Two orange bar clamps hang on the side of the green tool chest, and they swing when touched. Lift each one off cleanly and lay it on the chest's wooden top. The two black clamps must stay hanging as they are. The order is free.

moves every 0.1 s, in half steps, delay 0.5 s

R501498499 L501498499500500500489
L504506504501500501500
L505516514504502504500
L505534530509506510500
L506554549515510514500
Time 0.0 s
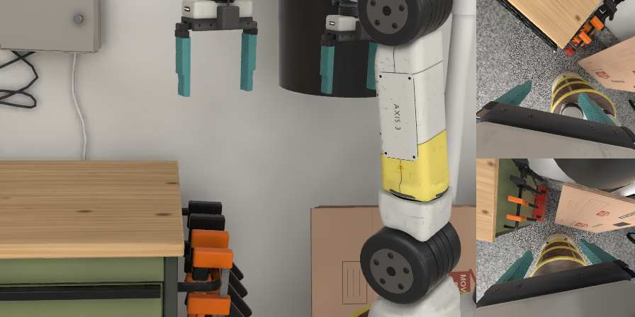C516 R562579660500600500585500553110e630527606 L494567583500600500585500553110e561524531

L510570560516512515500
L515578562518512514500
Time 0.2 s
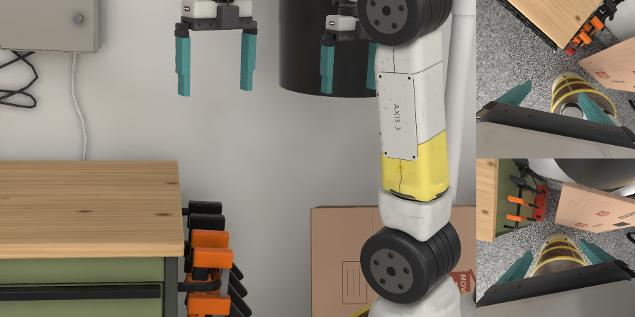C516 R562579660500600500585500553110e630527606 L494568583500600500585500553110e561524531

L519582561516514512500
R503500497 L520582559515514511500
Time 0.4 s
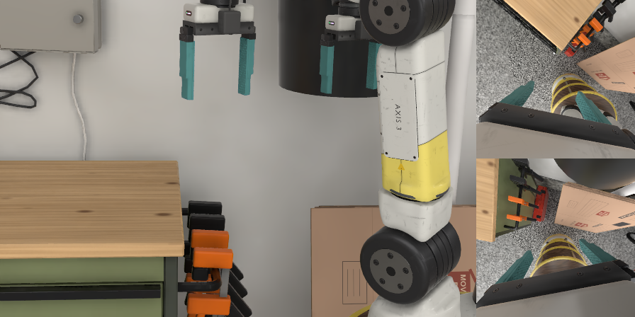C516 R562579660500600500585500553110e630527606 L494572587496600503586502551099e563524530

L523582560515514508500
L525582558515516508500
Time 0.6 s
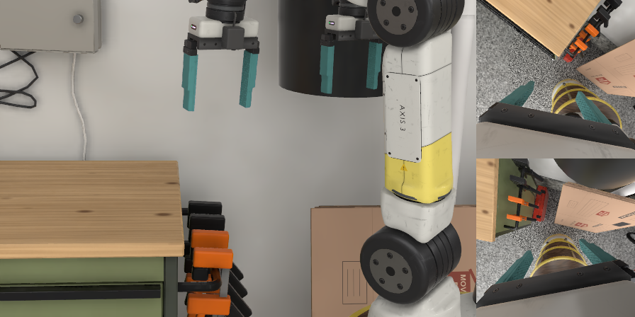C516 R562579660500600500585500553110e630527606 L495580594491599509588503547099e566524528

L525582558515516508500
L522582558514516507500
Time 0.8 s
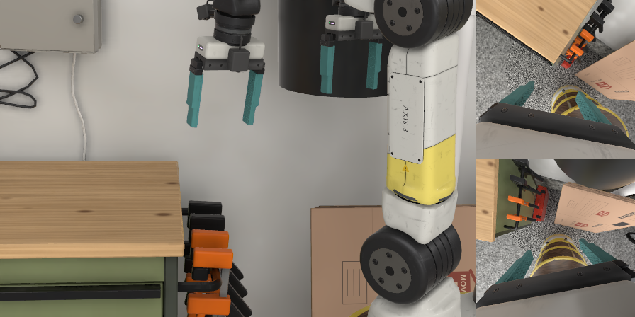C516 R562579660500600500585500553110e630527606 L497589600487598516590505543099e567524526

L513584557512514505500
L505588554514514504500
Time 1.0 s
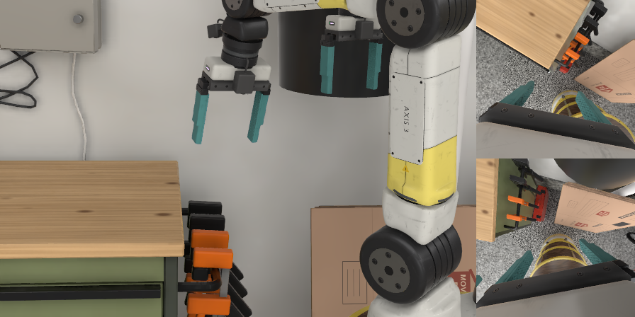C516 R562579660500600500585500553110e630527606 L499598607485597521592506538099e567524526

L498590552514516504500
L490590549511514504500
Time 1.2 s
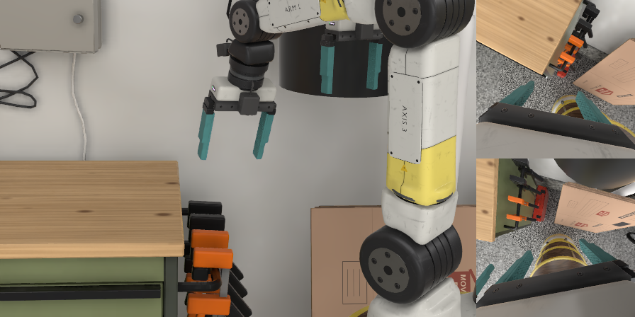C516 R562579660500600500585500553110e630527606 L502608614484595527594506533099e566524527

L484590549511512504500
L481590548511512504500
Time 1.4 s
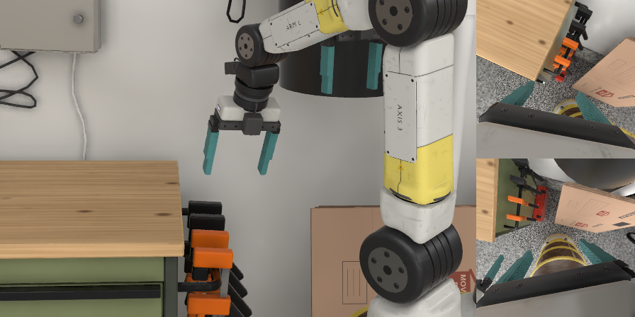C516 R562579660500600500585500553110e630527606 L503617620484593532596507528099e563524530

L483588547508512503500
L484584546507510502500
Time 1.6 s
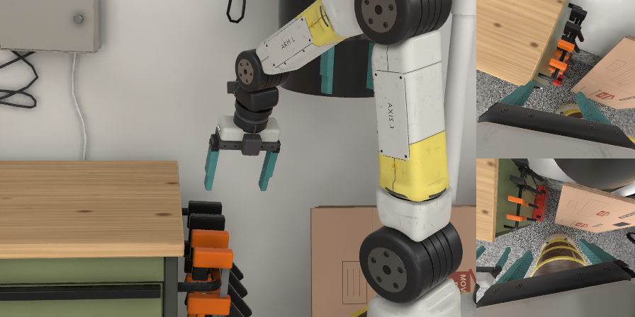C516 R562579660500600500585500553110e630527606 L503627626485591538597507523099e558524535

L488568538507508502500
L493546525
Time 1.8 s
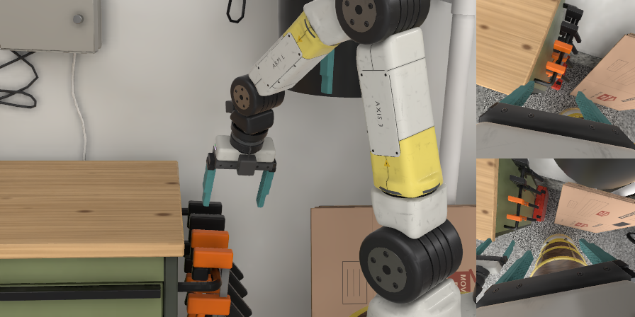C516 R562579660500600500585500553110e630527606 L502637632486590542598507518099e551526543

L498524513503502500500
L501508504
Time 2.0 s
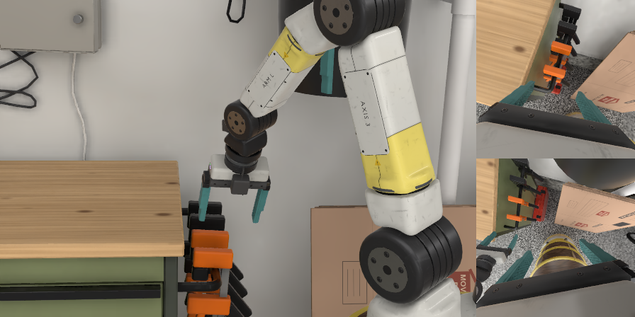C516 R562579660500600500585500553110e630527606 L500647637487588545599507514099e544528551

L500500500
hold
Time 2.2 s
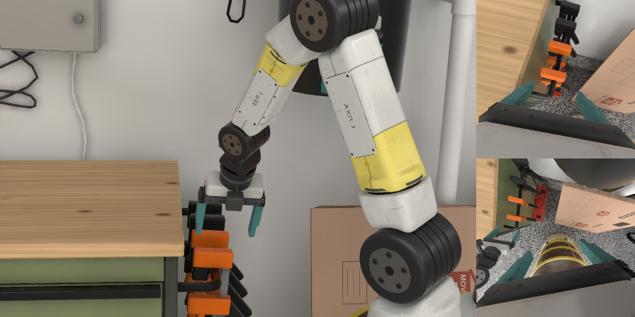C516 R562579660500600500585500553110e630527606 L498655642488587547599508511099e536532556

hold
hold
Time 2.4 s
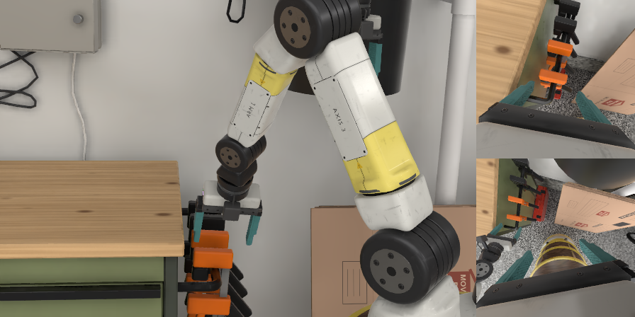C516 R562579660500600500585500553110e630527606 L498658643489587548599507510099e533533558

hold
L503498497
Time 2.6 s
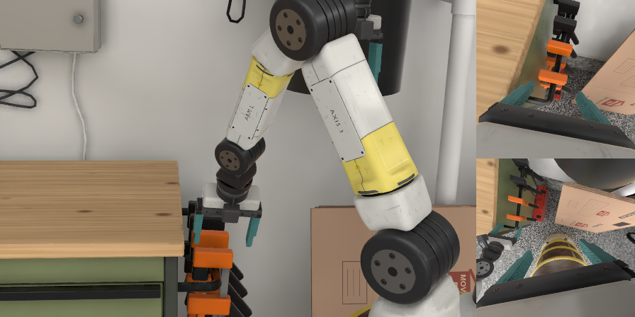C516 R562579660500600500585500553110e630527606 L498658644489587549599507510099e532534558

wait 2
L499500499
L493508504
L484520512
L482534519
L486542523
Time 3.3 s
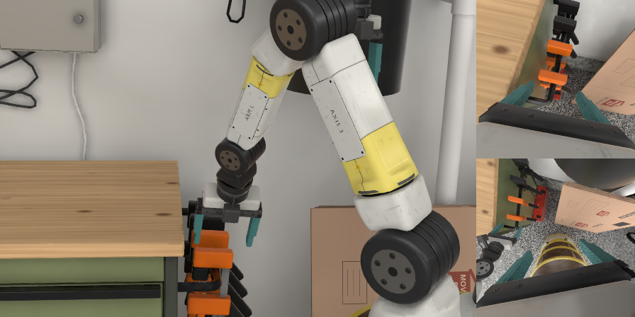C516 R562579660500600500585500553110e630527606 L498658643489587549599507510099e532534558

L491544524
L494542524
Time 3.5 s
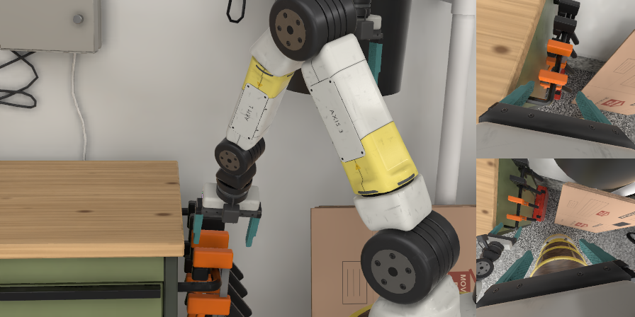C516 R562579660500600500585500553110e630527606 L497659644489587549599507510099e531534558

L496538522
L496534520
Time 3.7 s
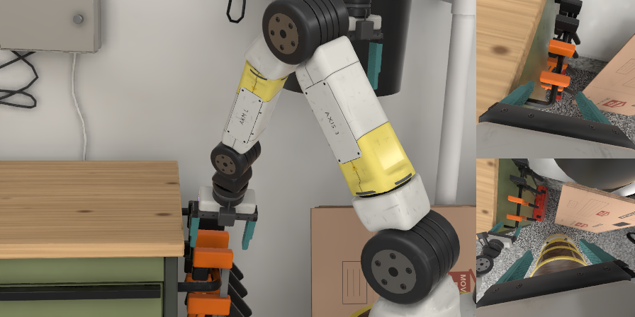C516 R562579660500600500585500553110e630527606 L495663646489587548599507510099e527537561

L498530515
L501524513
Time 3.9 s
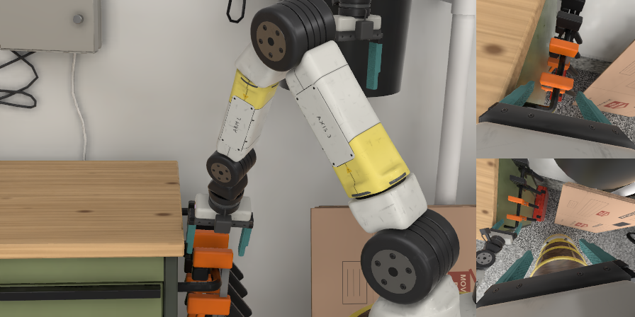C516 R562579660500600500585500553110e630527606 L493668649489587548599507510099e523540565

L501512507
hold
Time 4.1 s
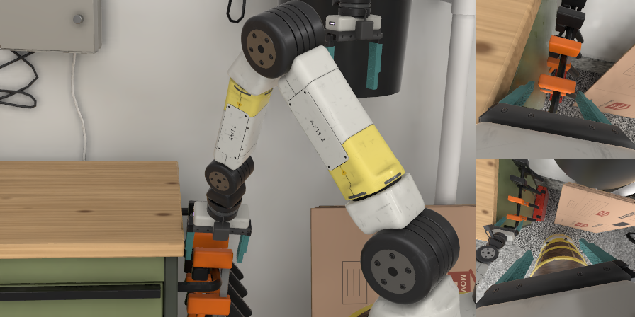C516 R562579660500600500585500553110e630527606 L493673652489587549599507510099e520543569

hold
L501498499500502500460
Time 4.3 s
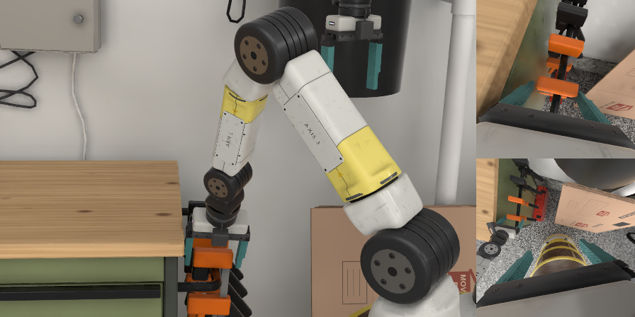C516 R562579660500600500585500553110e630527606 L492676654489587548599507510099e518546571

L501498499500502500460
L501498499500500500460
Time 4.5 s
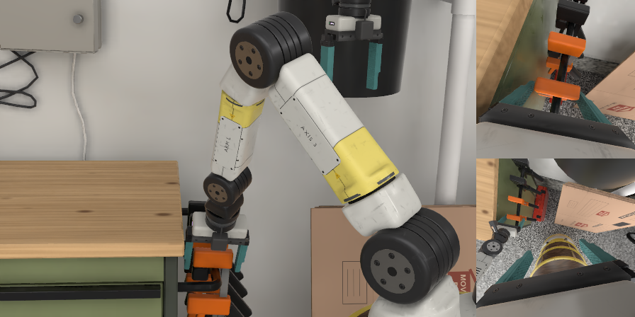C516 R562579660500600500585500553110e630527606 L492678655489587549599507510099e517547573

L501498499500500500460
L501498499500500500490
L501498499500500500490
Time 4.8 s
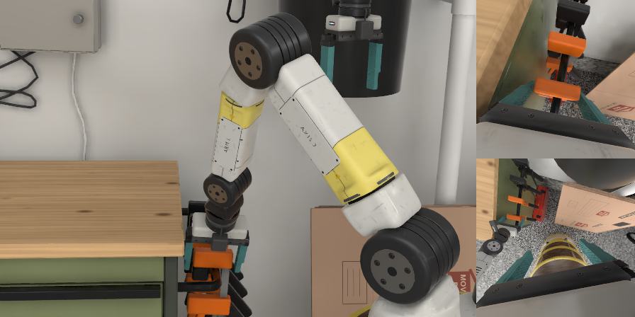C516 R562579660500600500585500553110e630527606 L492678655489587549599507510099e517547573

L501498499500500500490
hold
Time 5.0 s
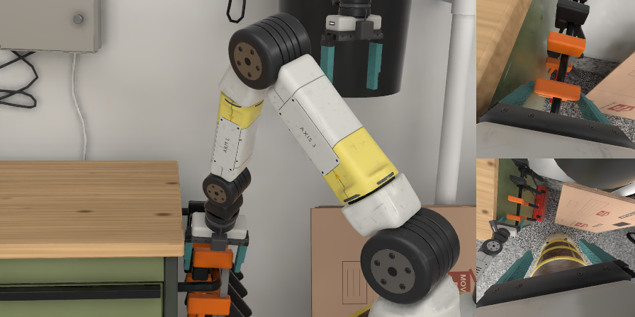C516 R562579660500600500585500553110e630527606 L492678655489587549599507509086e517547573

hold
hold
hold
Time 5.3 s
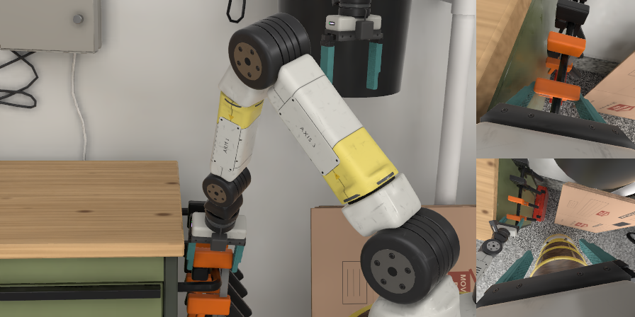C516 R562579660500600500585500553110e630527606 L492678655489587549599507509086e517547573

L504486499
L504472499
L508460501
L517454501
L531464502
L545480503
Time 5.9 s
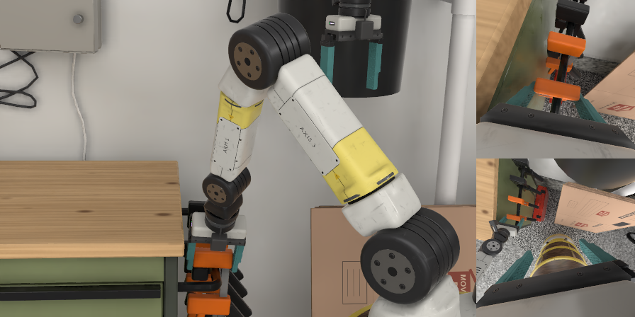C516 R562579660500600500585500553110e630527606 L492677655489587548599507509086e517547572

L555492505
L559498504
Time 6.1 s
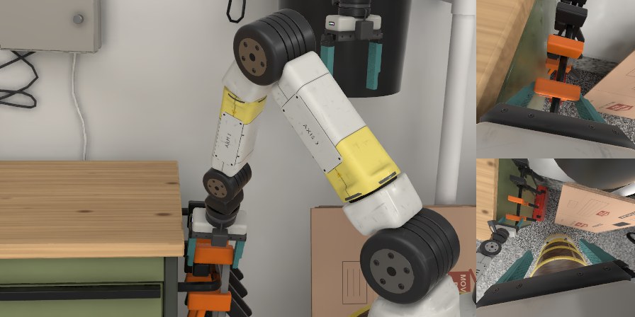C516 R562579660500600500585500553110e630527606 L493674655489587548599507509086e520544571

L556500503
L554498503499502499500
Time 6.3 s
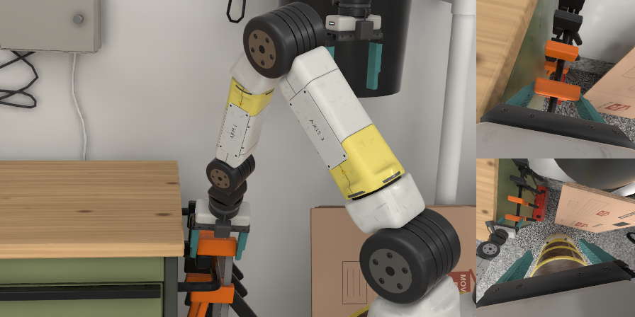C516 R562579660500600500585500553110e630527606 L496670655489587548599507509086e524541571

L545482500493506495500
L533464498489508494500
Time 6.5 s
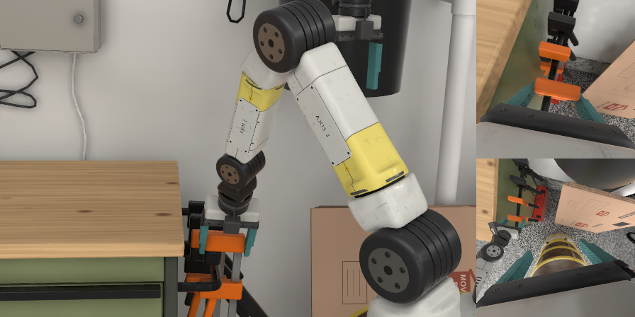C516 R562579660500600500585500553110e630527606 L502669656489587548599507509086e528540572

L521458497492508494500
L511464498495506497500
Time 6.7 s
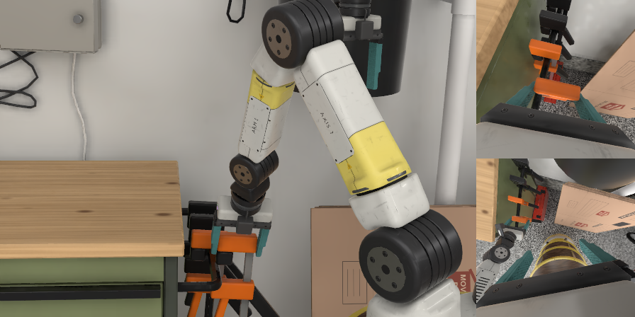C516 R562579660500600500585500553110e630527606 L508669656489587549599508509086e531539573

L504478499
hold
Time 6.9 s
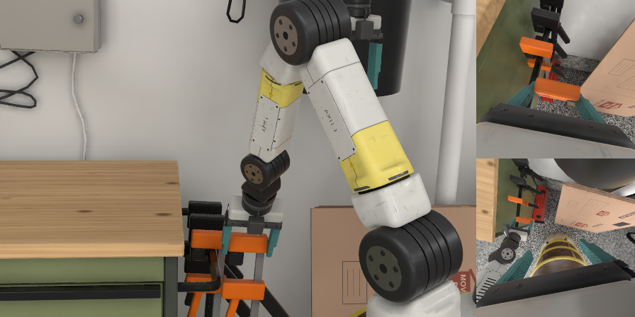C516 R562579660500600500585500553110e630527606 L513668656491588546600506507086e535537574

hold
L504482496499502499500
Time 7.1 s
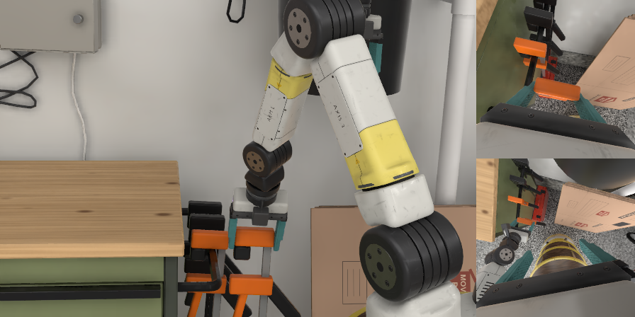C516 R562579660500600500585500553110e630527606 L516664656495590543600503504086e540535573

L506460495495504497500
L507430496492508497500
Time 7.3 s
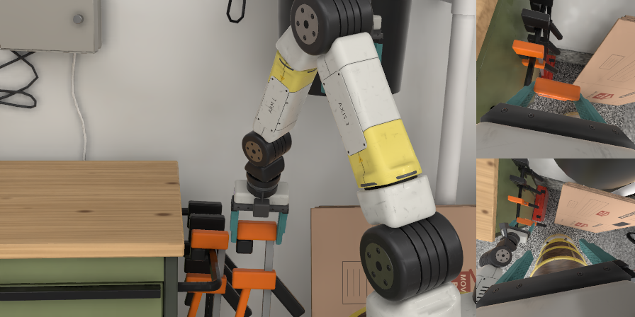C516 R562579660500600500585500553110e630527606 L516661656496591542600503503086e542534573

L509408495492510497500
L507394493490508498500
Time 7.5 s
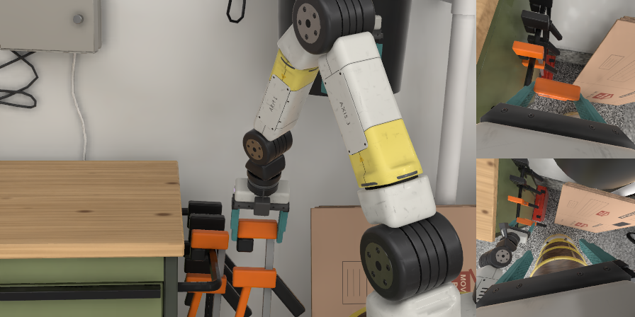C516 R562579660500600500585500553110e630527606 L516661656496591542600503503086e542534573

L505390493490508498500
L503388495490508501500
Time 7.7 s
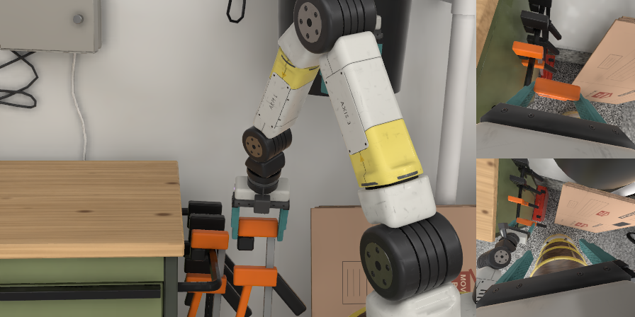C516 R562579660500600500585500553110e630527606 L517658656498592540600502501086e543533571

L503390495491510502500
L502388496491510505500
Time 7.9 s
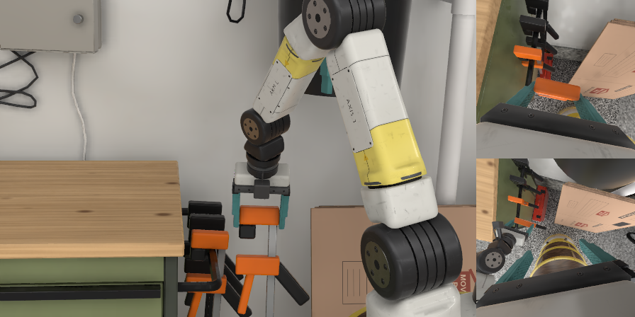C516 R562579660500600500585500553110e630527606 L517648655501593536600500497086e547530567

L500388497490508506500
L499388499491508508500
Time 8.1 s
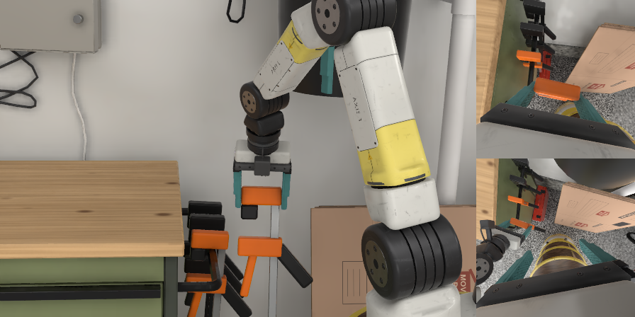C516 R562579660500600500585500553110e630527606 L518636655502595532600499494086e549529563

L496390498491510508500
L494390500490512509500
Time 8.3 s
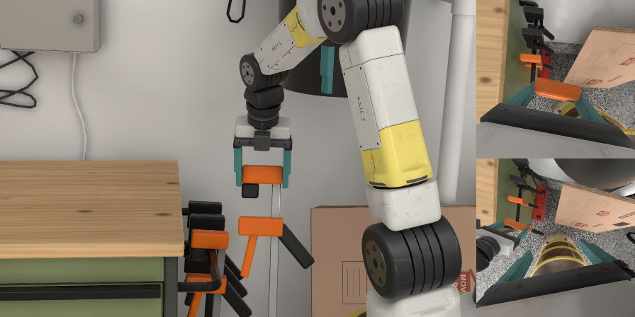C516 R562579660500600500585500553110e630527606 L518624654503596528600500490086e551528560

L491392502488514513500
L484392506489516518500
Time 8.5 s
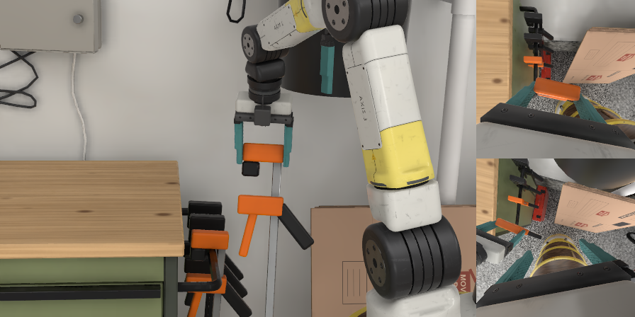C516 R562579660500600500585500553110e630527606 L518612653501597523599502487086e552527558

L477398510489518521500
L467418514487520522500
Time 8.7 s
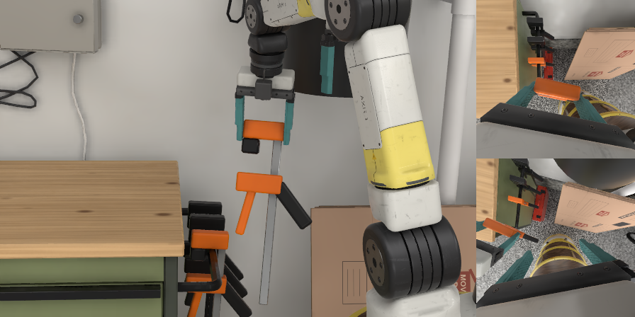C516 R562579660500600500585500553110e630527606 L517600653499598520599504483086e552527559

L456444520489524523500
L446476526489526523500e498524561
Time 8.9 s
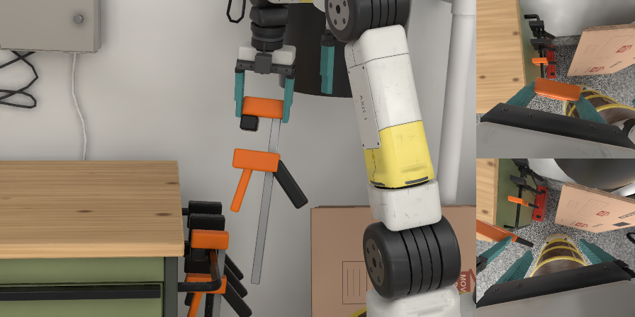C516 R562579660500600500585500553110e630527606 L516588653495599515597508478086e553528562

L440502529489526523500
L436526533489528523500
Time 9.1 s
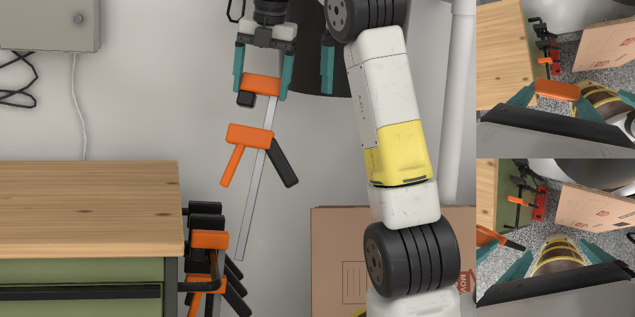C516 R562579660500600500585500553110e630527606 L513576655488599511595514471086e552529567

L430542533490528522500
L427554532487526522500
